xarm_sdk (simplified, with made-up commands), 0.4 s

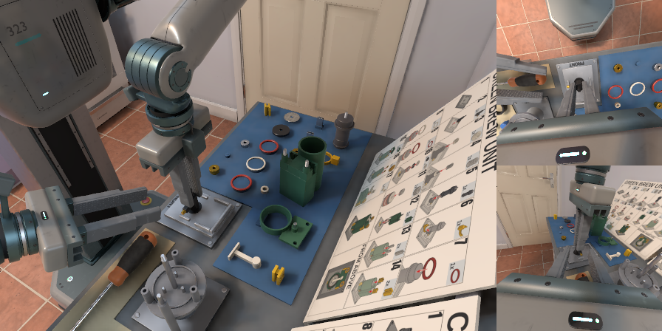R 452 -154 86, 39 85 -34, 91 -42 0, 46. L 486 -79 52, 0 0 -100, 0 100 0, 17. Camera 808 -386 538, -38 61 -70, 87 49 -4
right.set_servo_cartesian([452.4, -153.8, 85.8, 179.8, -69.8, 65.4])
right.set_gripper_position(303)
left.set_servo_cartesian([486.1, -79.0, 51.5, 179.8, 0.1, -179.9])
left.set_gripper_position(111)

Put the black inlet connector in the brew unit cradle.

right.set_servo_cartesian([452.3, -153.9, 85.8, 179.7, -69.9, 65.5])
left.set_servo_cartesian([486.3, -79.2, 51.6, 179.8, 0.0, -180.4])
left.set_gripper_position(209)
